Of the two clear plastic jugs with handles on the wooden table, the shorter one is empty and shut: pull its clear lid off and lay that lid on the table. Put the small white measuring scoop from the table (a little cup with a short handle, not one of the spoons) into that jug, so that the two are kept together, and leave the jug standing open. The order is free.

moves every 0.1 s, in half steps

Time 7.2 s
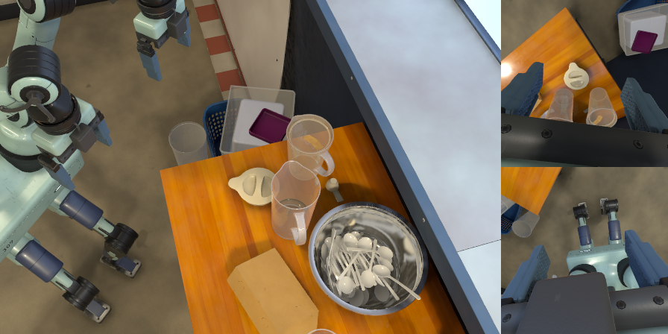C560 R424685357500600500451500413094e361664345 L457682416500600500549500587094e396660439

hold
L502500500
L505502495498500498500
L513504490495500495500
L521506482491500491500
L532508475488500488500
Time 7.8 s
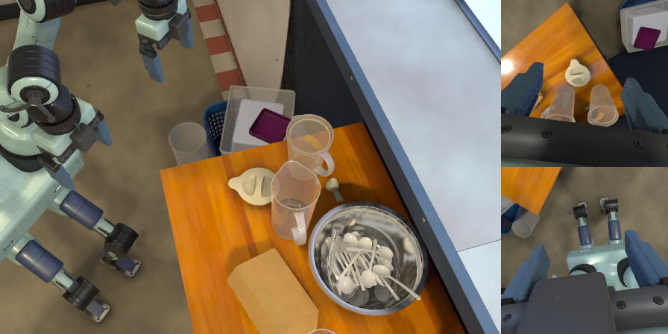C560 R424685357500600500451500413094e361664345 L459682414502600498549501587094e396660439

L543510467484500486500
L554512459479498483500
L563510451474498480500
L570506446470496475500
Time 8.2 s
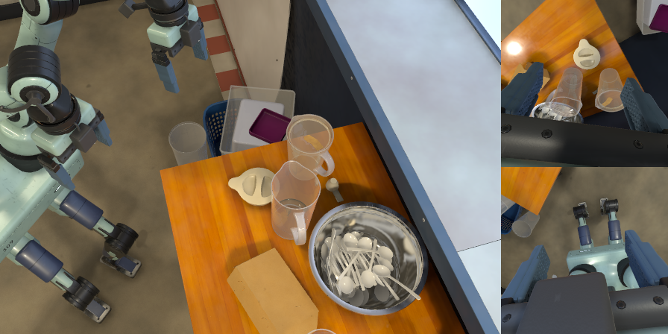C560 R424685357500600500451500413094e361664345 L467684408512598486548507587094e398661438

L578502441467494473500
L585498438463492470500
L591492435456490469500
L597482434452486467500e514508510
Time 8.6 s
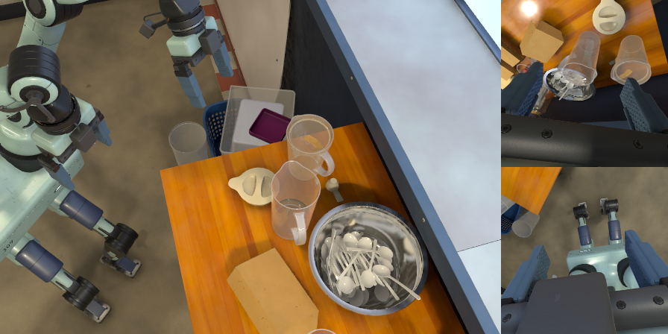C560 R424685357500600500451500413094e361664345 L482684397529590466547517587094e400662438

L599472434446482468500e516512510
L600464431441480471500e520514509
L598456430433476474500e517512507
L594448428426472480500e521514507
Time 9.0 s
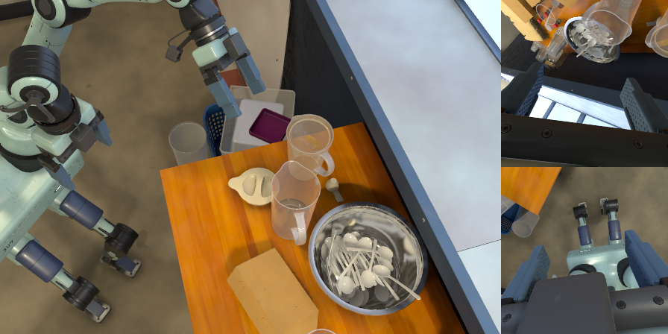C560 R424684357500600500451500413094e361664345 L499679385548567444542539582094e404665439

L588442431417468487500e521516507
L583442436405464499500e525522506
L578444445394462511500e529524505
L577454459387458526500e533528507
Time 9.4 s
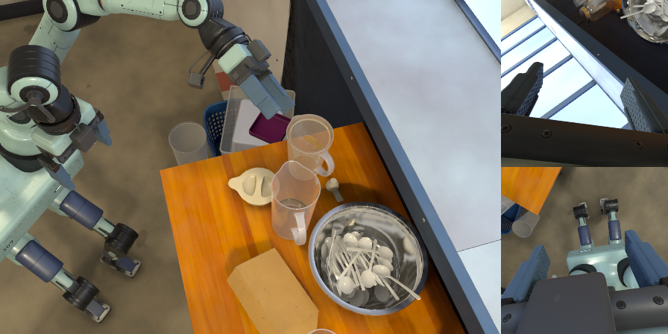C560 R424685357500600500451500413094e361665345 L514669373563531429528577558094e408668440

L578470481381456539500e536528508
L578492504381452552500e536530508
L575518526386450559500
L570544545393448566500
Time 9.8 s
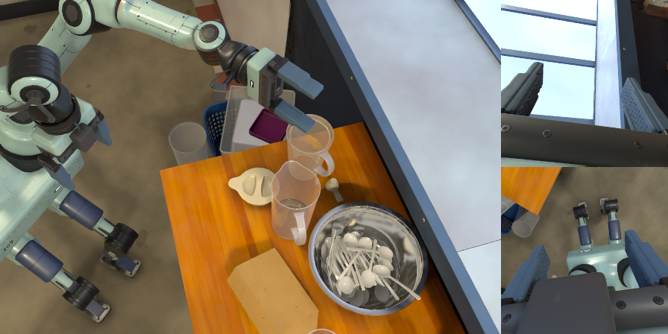C560 R424685357500600500451500413094e361664345 L527666372579502439494600496094e414673442

L562568561402448568500e529532514
L552588569412446571500e527532514
L538606573422448571500e525530516
L521620570433450572500e521528515
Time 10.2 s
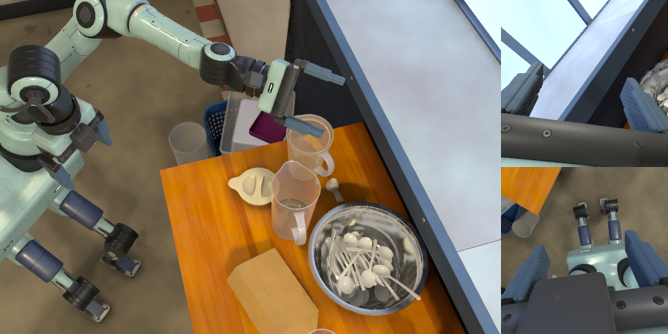C560 R424685357500600500451500413094e361664345 L537680383593511464467572438094e419679444

L502624562440452570500e516524514
L486622553450458569500e514522514
L472614543458462566500e512520514
L465602532465468560500e510518513
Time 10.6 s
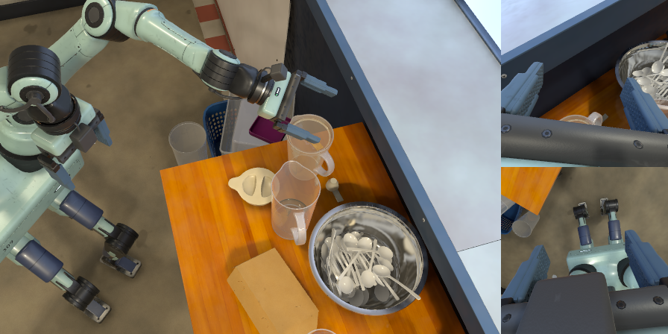C560 R424684357500600500451500413094e361665345 L536701394589541480466532411094e421683447

L459590521470474555500e510516511
L458576515477480548500e506514511
L459560509482486541500e506510509
L464546506487488532500e503508508
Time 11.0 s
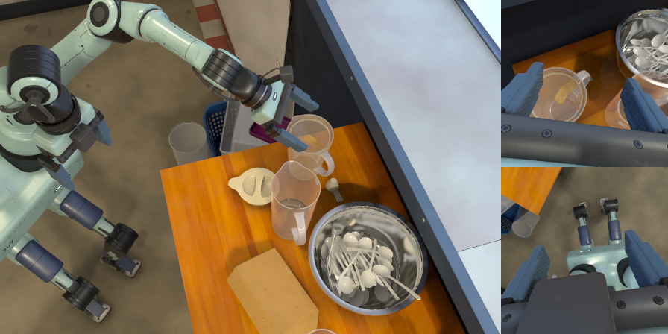C560 R424685357500600500451500413094e361664345 L528716397575563484473507404094e423685449

L472532502490492524500
L482520501
L492510501497498507500
hold
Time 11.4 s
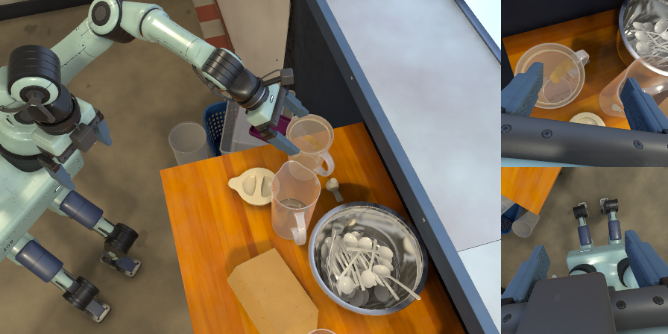C560 R424685357500600500451500413094e361664345 L525720397569570483476500403094e423686450

hold
hold
L512506496500500500492
L521512495
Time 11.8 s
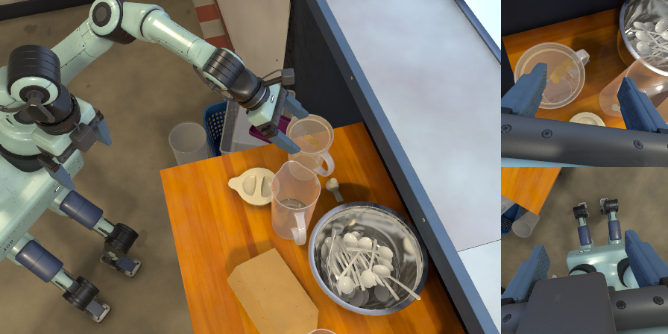C560 R424684357500600500451500413094e361664345 L525720397569571483476500403086e423686449

L529520493500500500492
L531522491
L525530494502500500492
L521538495
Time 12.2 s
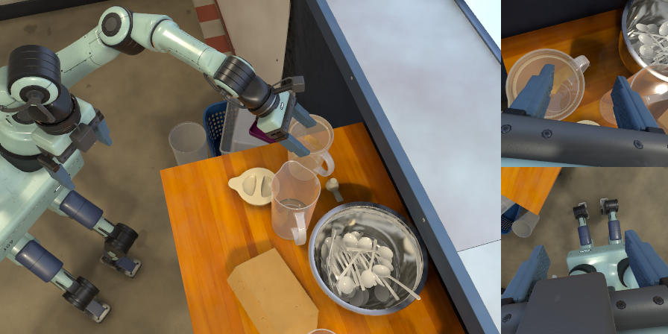C560 R424684357500600500451500413094e361664345 L530725396568571483476500403070e427691446

L512544496500500500492
L506548499
L500542500500500500492
L500536502
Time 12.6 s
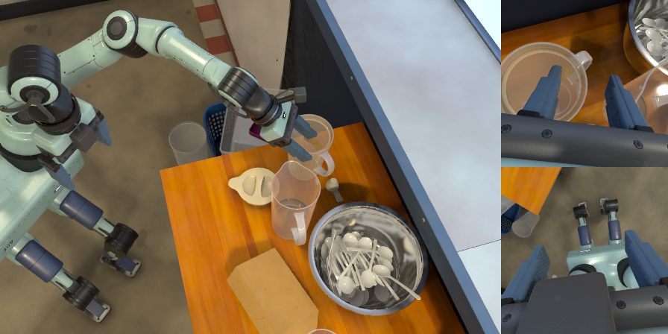C560 R424684357500600500451500413094e361664345 L531733395568571483476500403054e429694446

L500522500500500500492
hold
L500502500500500500492
hold
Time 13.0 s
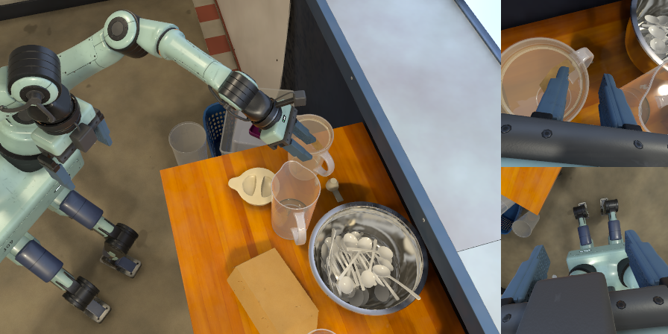C560 R424684357500600500451500413094e361664345 L532735396569571483476500403038e429694447

L500500498500500500492
hold
L500500500500500500492
hold
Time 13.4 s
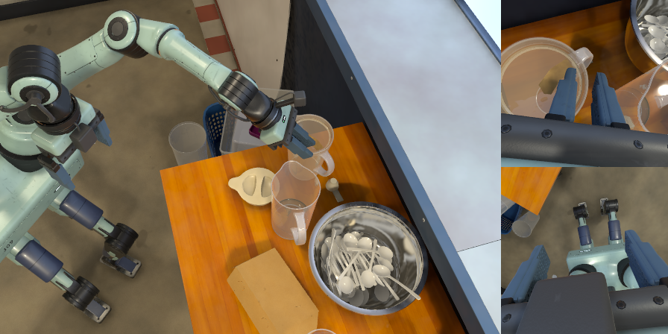C560 R424685357500600500451500413094e361664345 L532735395569571483476500403022e429694447

L500500500500500500492
hold
L500500500500500500494
hold
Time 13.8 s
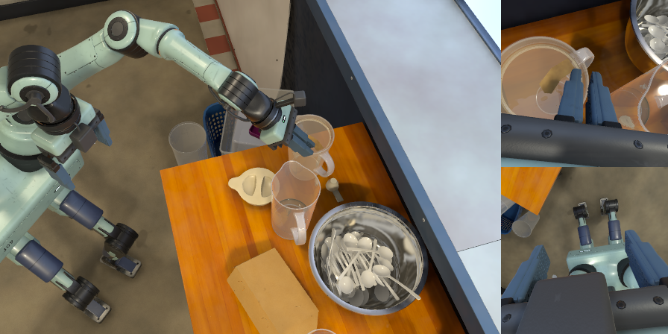C560 R424684357500600500451500413094e361664345 L532735395569571483476500403011e429694447

L500500500500500500496
L500500500
L500500500500500500496
hold
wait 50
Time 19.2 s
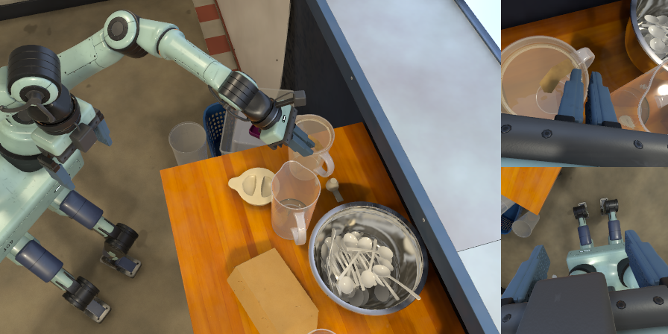C560 R424684357500600500451500413094e361664345 L532735395568571483476500403010e429694447

L500478500
R502504500502498500492 L498456500
R515520495510484496500 L488438502500504500500
R529540491519466493480 L472440504502506500500
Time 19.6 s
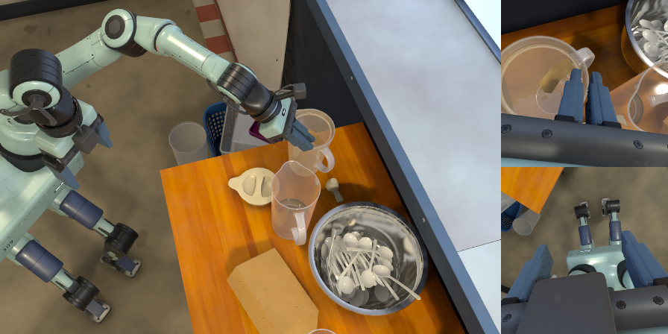C560 R426686357501600503456503410075e361664344 L530728396568571483475500403010e428693446

R546560484528446487500 L441456511502514502500
R556574485536434482489 L407478515503522504500
R564580482539430476500 L383492517503528504500e417434578
R564582484538430470492 L372500508503532504500
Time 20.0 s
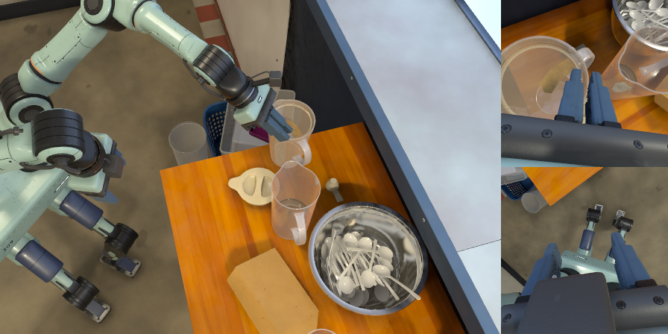C560 R436699354506597525494525403055e361666335 L515723398565572475463501407010e418683456

R564582482537432464500 L371502488503538506500
R560580484534432460494 L372502470501542506500
R558580485533434456500 L376502449501546504500
R555582487533436452497 L380502436500548502500
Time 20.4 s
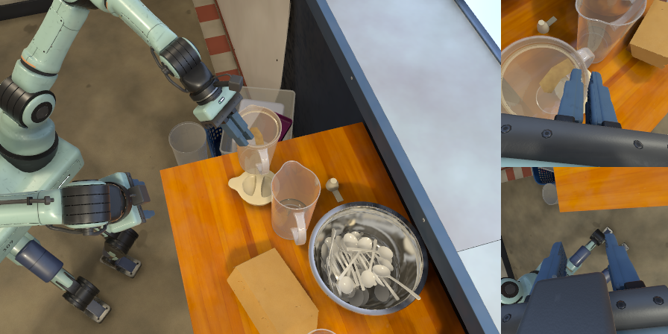C560 R446713351513586549540540418046e364673325 L493724393555574461442501419010e406675465

R551582488533438450500 L385500427500548502500
R547582488532440446500 L386498423498550500500
R545580489531444442500 L388498421496550499500
R543582489531448438500 L391500424493548497500
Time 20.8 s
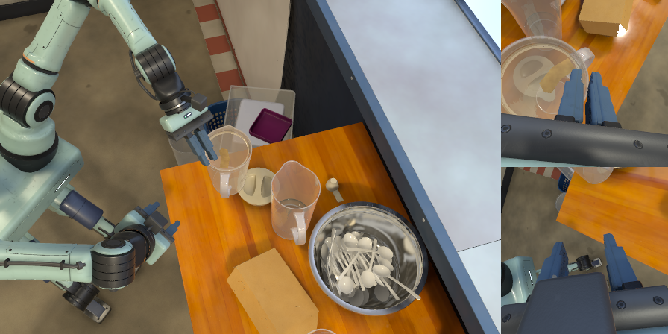C560 R454728349517570570577534446046e369684315 L473724379541573446420500439010e404679471

R541580489528452435500 L400508431493544497500
R541582489528456435500 L416518443495536497500
R536584496523466442500 L445538462495524497500e511514506
R529588505519474452500 L472552480498512498500e506506501
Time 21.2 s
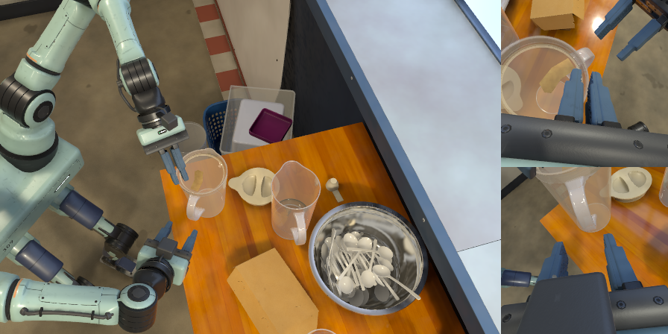C560 R461742348520550584596509472046e375701307 L460728370531571437410500456010e407683474

R519580515511486470500 L491552495e504502499
R511570520 L498540500e504502497
R505542517 L500522500e502500498
R501522508
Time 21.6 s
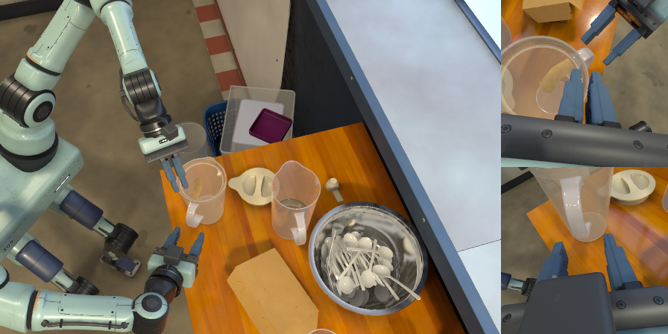C560 R463753351521545587597500477046e378711305 L459735370530571436410500457010e407683474

hold
hold
hold
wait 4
R501510518500506500500
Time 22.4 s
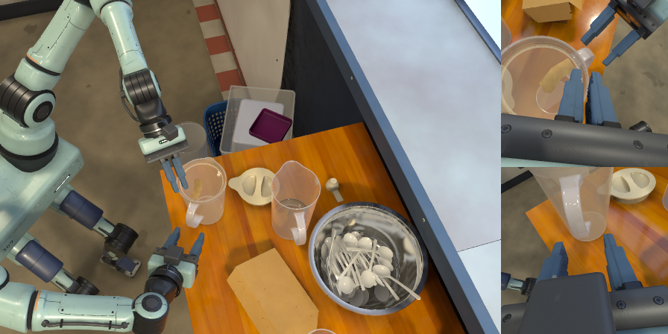C560 R463754351521545587597500476046e378711305 L459735370530571436410500457010e407683473

R502520536500512500500
R504526550498512500500
R508526547498508498500
R511524545
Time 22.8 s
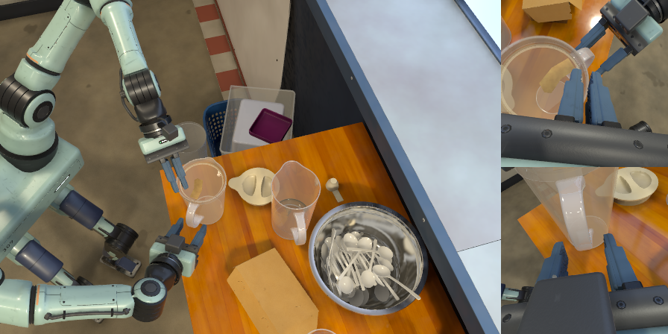C560 R464758359527546585596500470046e377709304 L459735370530571436410500457010e407683473

R511522541
R507516529
hold
hold
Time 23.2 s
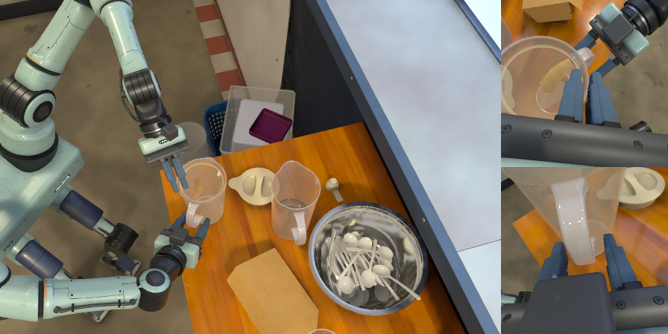C560 R465760363527546585595499470046e379711306 L459735370530571436410500457010e407683473

R500500500500500500460
R500500500500500500460
R500500500500500500460
R500498500500500500478
hold
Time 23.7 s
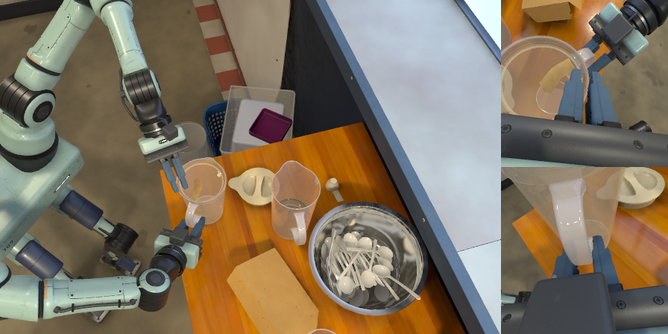C560 R465760363527546585595499470022e379711306 L459735370530571436410500457011e407684474

hold
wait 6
L499490504
L497480507
L497468507
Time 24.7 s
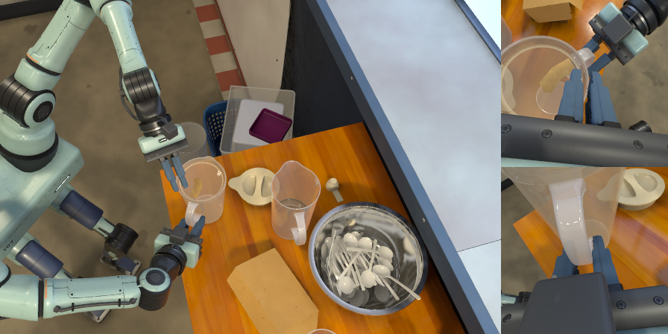C560 R465759364527546585596499470022e379710306 L459734370530571436410500457010e407684474

L499462504
L498456502
R500516488498502502500 L500454502
L498460502
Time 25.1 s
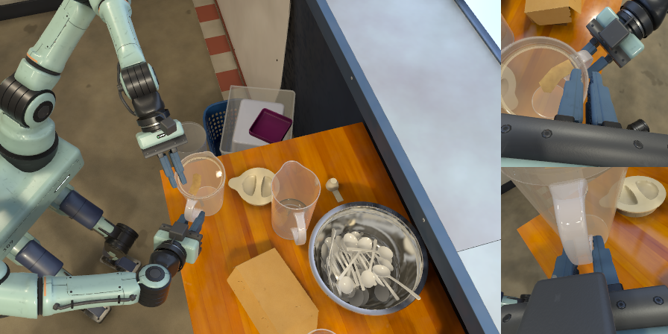C560 R465757365526545585596499471022e379709307 L459729370530571437410500457011e407684474

L499470504
L500492502500500500497
hold
hold
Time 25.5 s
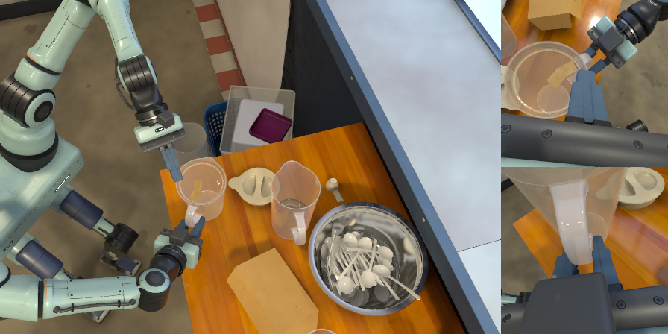C560 R465760363527546585595500470022e379710306 L459726371530571436410500457000e406684475

hold
hold
L509502492502480502528
R500500500498500500500 L518502483502458502500e455410432
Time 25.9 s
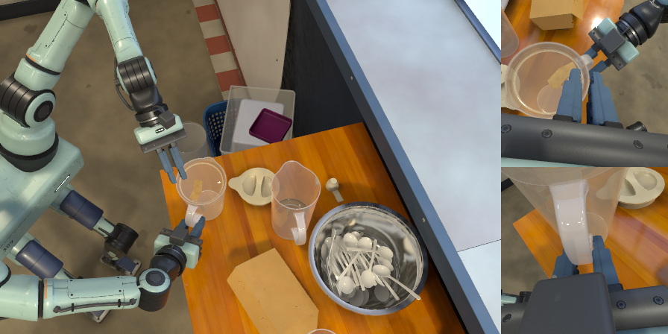C560 R465760363527546585595500470022e379710306 L460726370534571438412500452026e406683474

R500500498496500501500 L526502475504434501500
R499500496494500501500 L528504471502424500500
R499502496492500501500 L526506472498426498500
R502502498492500501500 L522506474495438497500
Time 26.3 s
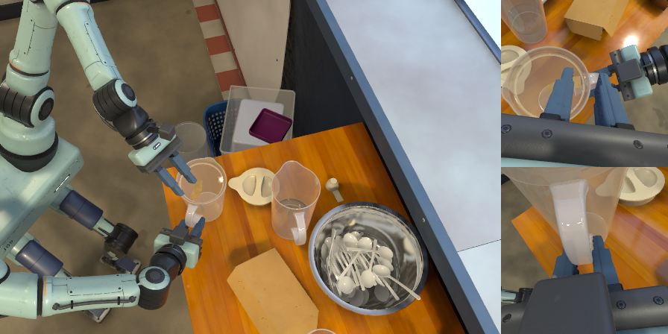C560 R465760363526549583595499470022e379709307 L464726365556572459440501420028e394662453

R502502498492500501500 L516502485495460497500
R500502498492500501500 L509498492498480498500
R500502498492500499500
hold
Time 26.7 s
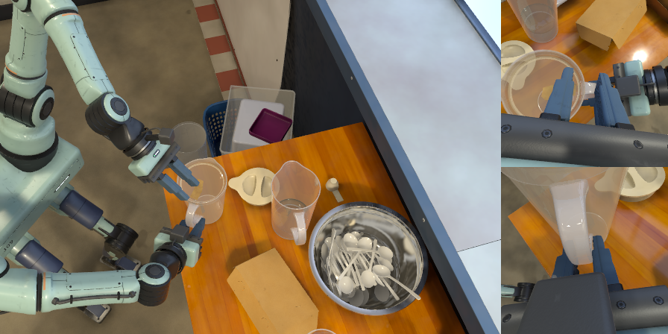C560 R465761362526554580595498470022e379707308 L466726364562570465451500413028e391658443

hold
hold
L500516502
L500530502500498500500
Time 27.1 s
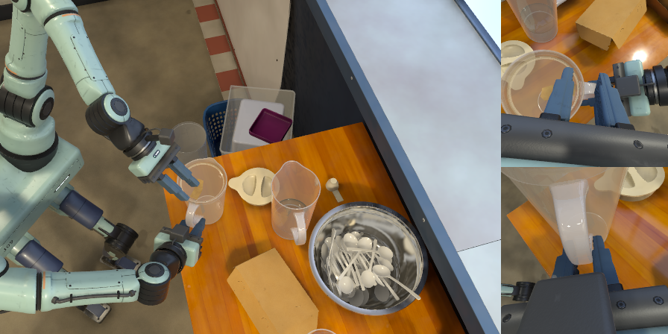C560 R465761362526554580595498470022e379707308 L466728364562570465451500413028e391658443

L500538502
L500534500
L498530500
L498528500
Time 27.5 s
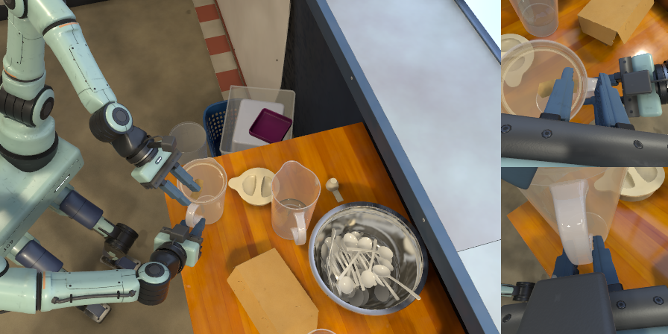C560 R465761362526554580595498470022e379707308 L466734364562570466452500412028e390657438

L500518500
L500510500
hold
R500498500 L500502500500500502472
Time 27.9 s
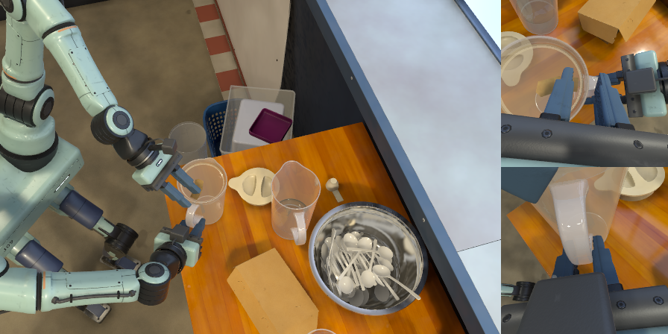C560 R465761362526554580595498470022e379707308 L466735364562570466452500412028e390657436

L500500500
hold
hold
hold
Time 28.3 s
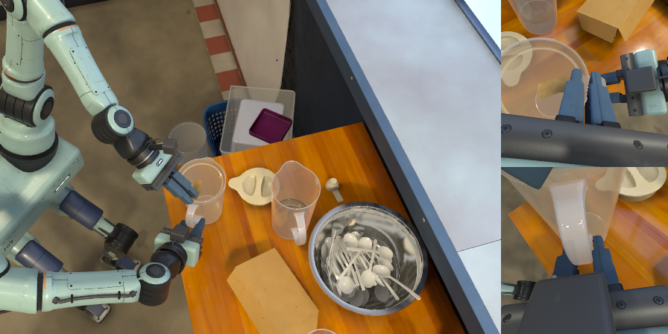C560 R465761362525554580596498471022e379707308 L466735364561571465451500413009e390657436

hold
L501492504
L499482506
R502500500500504500500 L499470506
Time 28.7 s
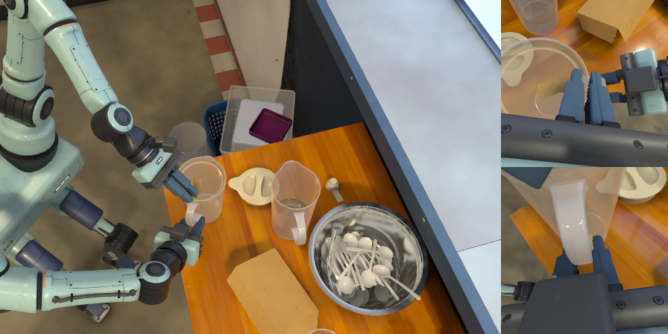C560 R465760363525554581596498472022e379707309 L465734365561571465451500413009e390657438

L499462504
R501512492 L500456502
L500454500
L500458500
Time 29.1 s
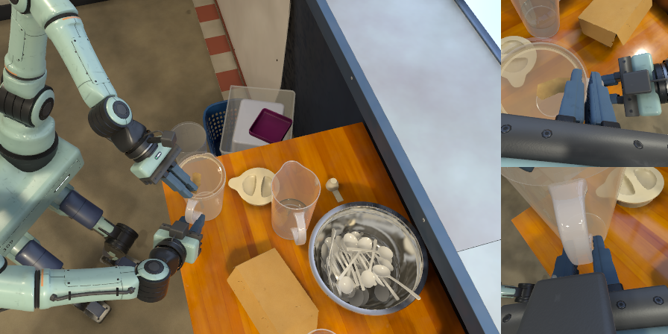C560 R465760362526555580595498470022e379705309 L466728365562571466452500412009e391658442

hold
hold
hold
hold
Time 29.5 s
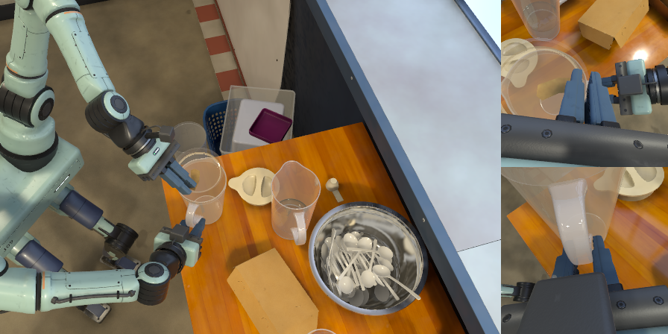C560 R465761362527554580595498470022e379706308 L465726365562571466452500412009e392659445

L521498519500504498500
L545492539498510498500e507512531
L576490567498514498500e514520548
L592490580496518499500e520526549
